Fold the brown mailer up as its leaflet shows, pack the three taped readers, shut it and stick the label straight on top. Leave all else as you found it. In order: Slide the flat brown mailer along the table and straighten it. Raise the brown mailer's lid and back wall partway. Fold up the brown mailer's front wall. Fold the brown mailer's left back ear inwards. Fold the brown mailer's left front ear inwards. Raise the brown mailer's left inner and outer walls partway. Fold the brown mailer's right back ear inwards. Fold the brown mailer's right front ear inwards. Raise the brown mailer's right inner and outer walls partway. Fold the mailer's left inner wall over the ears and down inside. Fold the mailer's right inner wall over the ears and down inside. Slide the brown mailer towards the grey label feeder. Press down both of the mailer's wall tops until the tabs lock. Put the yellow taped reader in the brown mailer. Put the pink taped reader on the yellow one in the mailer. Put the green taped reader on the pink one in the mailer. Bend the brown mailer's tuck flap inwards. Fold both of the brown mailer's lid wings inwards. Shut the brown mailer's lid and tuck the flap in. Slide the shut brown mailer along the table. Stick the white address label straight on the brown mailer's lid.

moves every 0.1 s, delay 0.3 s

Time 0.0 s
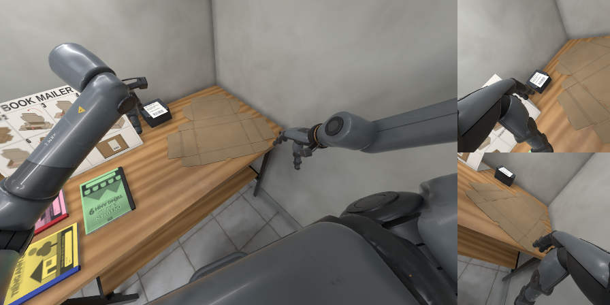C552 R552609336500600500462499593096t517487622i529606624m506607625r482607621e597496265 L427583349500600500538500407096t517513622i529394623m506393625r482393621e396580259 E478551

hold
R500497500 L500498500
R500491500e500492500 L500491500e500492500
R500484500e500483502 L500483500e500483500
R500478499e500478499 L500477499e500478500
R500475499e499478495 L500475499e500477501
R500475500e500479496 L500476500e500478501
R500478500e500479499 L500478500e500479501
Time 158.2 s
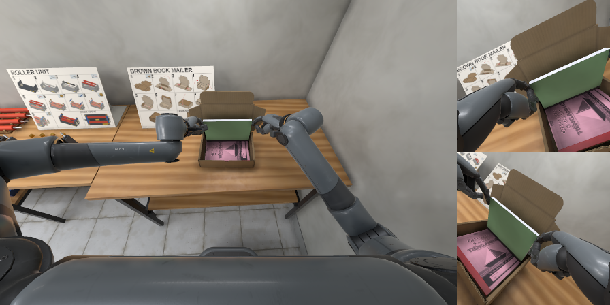C555 R536625359479598507469487594000t535578595i530610620m506540565r487537560e591612257 L470625357522597509515506401000t535422594i530390621m506460565r487463559e388558281 E500554

R490519475 L510516475
R491523479i501509497 L510520479e498508494
R491525482499495500500 L510522482i500506502e500509496
R491522485 L509520484e500509496
R491519486i501510495 L509518485i499506502
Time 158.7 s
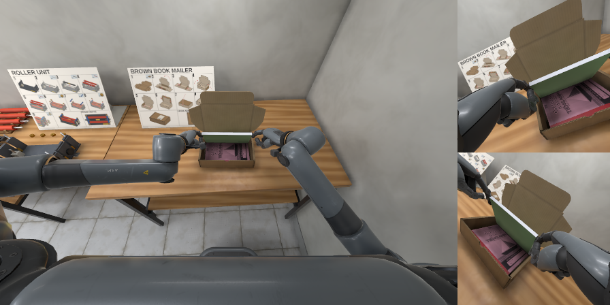C555 R535631347479597508469486594000t535578595i530611620m506540565r487537560e592615244 L469631345522597510515507401000t535422594i530387619m506460565r487463559e385562275 E500554

R491515489i501511494 L509513488
R491511492 L509509491i500506502
R492506495i501509495 L509504494
Ri501507497
L510498498
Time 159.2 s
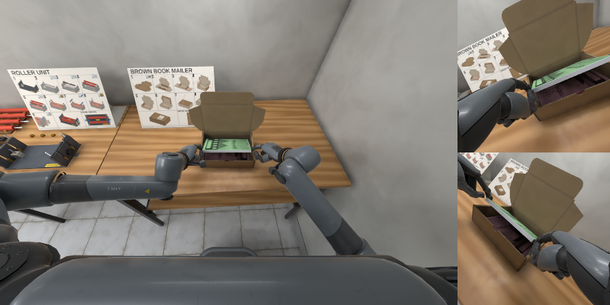C555 R535643339480598507469487594000t535578595i530612620m506540565r487537560e591616234 L469643337522597509514506401000t535422594i530389620m506460565r487463559e385568272 E500554

Ri501506497 Li500504502
Ri501507497
Li500503501
Ri501507497
Ri501509496 Li500502500
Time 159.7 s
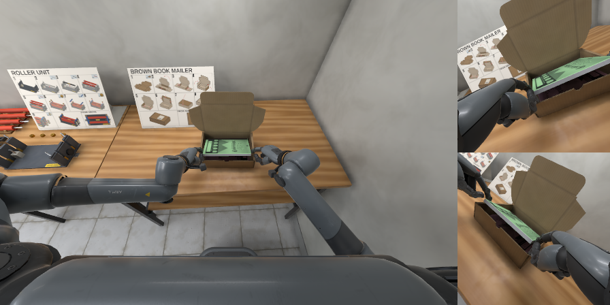C555 R535645338480598507469487594000t535578595i530611620m506540565r487537560e591616232 L469645336522597509513506401000t535422594i529392621m506460565r487463559e385569271 E500554

R491499499 L509497500i500501500
R491499501 L509496502
R490498503500496501500i501507496 L509496504501507499500
R490499503i501506496 L508497505
R490499502501496501500 L509497505i500501501
R491499501 L509497503500506498500
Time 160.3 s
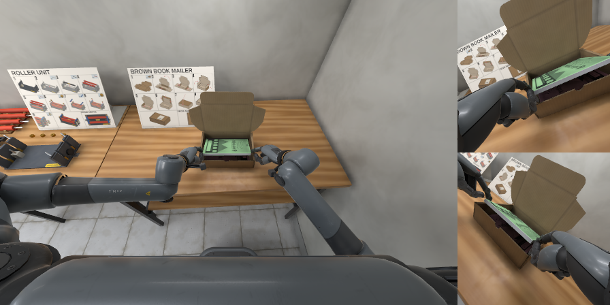C555 R535645339480598507469487594000t535578595i530612621m506540565r487537560e591616233 L469645337522597509513506401000t535422594i529391621m506460565r487463559e385569272 E500554

R492499501500496501500 L509496501
L509496500
Ri501509496 L509497499501506499500
L509497499i500501500
hold
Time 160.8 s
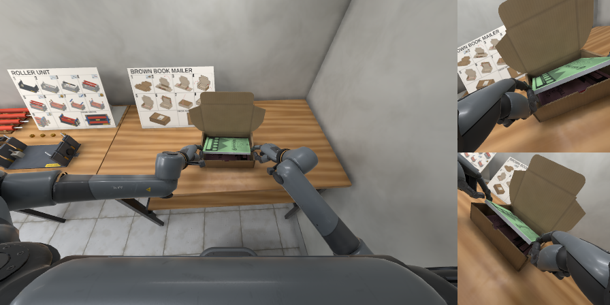C555 R535644341479598507470486594000t535578595i529609621m506540565r487537560e590616234 L468645340523597508512506401000t535422594i529390621m506460565r487463559e385568272 E500554

hold
R493499499 L508497498
R494499499i501509496 L506497498
R496499499 L505497499i500501500
R497499499 L504497499
R498499499 L503497499
R500498499 L501497499
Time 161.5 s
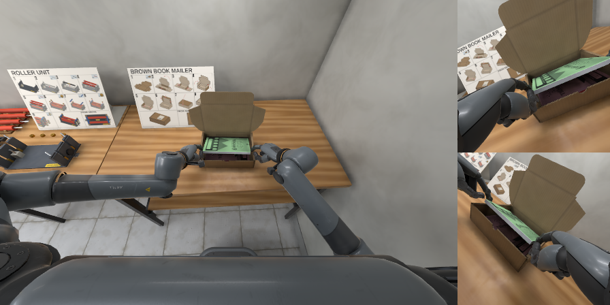C555 R535644341479598507469486594000t535578595i530610620m506540565r487537560e590616234 L468644340523597508511506401000t535422594i529390621m506460565r487463559e385568272 E500554

R505491499 L495491499
R510483499i501505498 L489483500
R509471499i500497502 L491471500i500499500
R504464499i499493504 L496463500e493471496
R500466500i499492504 L499465500
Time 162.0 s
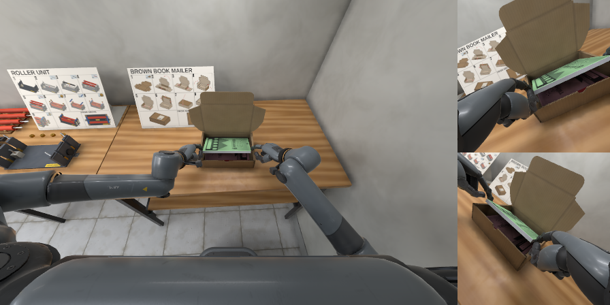C555 R536643340478597507467486594000t535578595i530617617m506540565r487537560e592615234 L467643339524597508508506400000t535422594i529391621m506460565r487463559e383566270 E500554

R500473500 L500473500
R500481500 L500480500
R500487500i500499500 L500487500
R500493500 L500494500
hold
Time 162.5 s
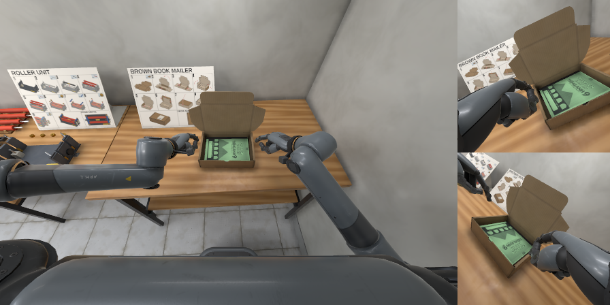C555 R539627340479597507466486593000t535578595i530611621m506540565r487537560e596612239 L465626339524597508507507400000t535422594i530390621m506460565r487463559e380554268 E500554

hold
hold
hold
Le500504499
L500499500e500514496
Le498521491
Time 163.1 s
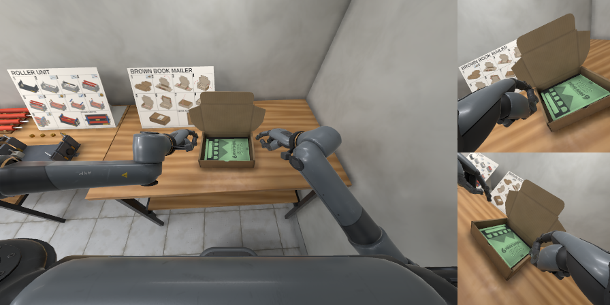C555 R539623340478597507466486593000t535578595i530610621m506540565r487537560e597612240 L465623339524597508507506400000t535422594i530390621m506460565r487463559e380552267 E500554

Le499527489
Le500529488
R500500500 L499500500e502530488
Le504531488
Le506535486
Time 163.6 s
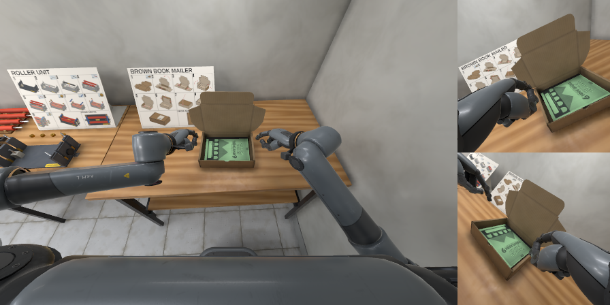C555 R539623340478597507466486593000t535578595i530610621m506540565r487537560e597612240 L465623339524597508506506400000t535422594i530390621m506460565r487463559e379560264 E500554

L500500501e509537486
L500500501500499500500e512539485
L500500500e516541484
L499500500e520541483
Le524541483
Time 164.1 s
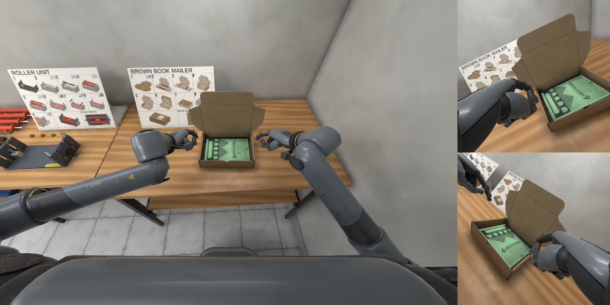C555 R539623340478597507466486593000t535578595i530610621m506540565r487537560e597612240 L465623340524597507506506400000t535422594i530390621m506460565r487463559e382578257 E500554

Le525536485
hold
L500500500
hold
hold
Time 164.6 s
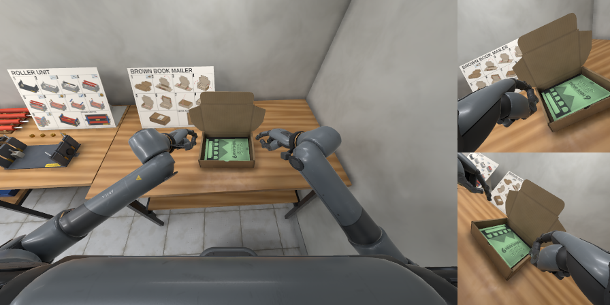C555 R539623340478597507466486593000t535578595i530610621m506540565r487537560e597612240 L465623340525597507506506400000t535422594i530390621m506460565r487463559e393599248 E500554

hold
Lt500501502
Lt499514515i500501501m500502510r500501504
Lt494540529i500502502m500492537r501502522
Lt489567529i500503503m500464555r499476555
Lt486568516m500441547r496441558
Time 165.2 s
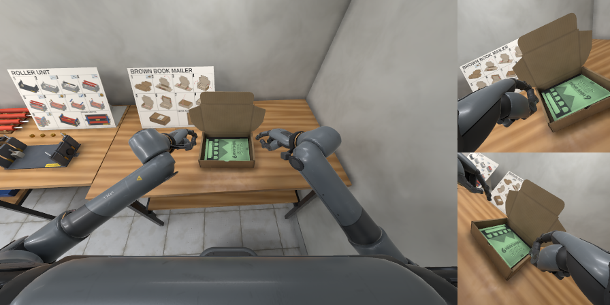C555 R539623340478597507466486593000t535578595i530610621m506540565r487537560e597612240 L465623340524597508506506400000t535423595i530390621m506460565r487463559e393600247 E500554

Lt486556501i500503501m500447524r495434539
Lm500468505r496450509
Lt495516496m500482500r498480498
Lr499491498
Rt500499500
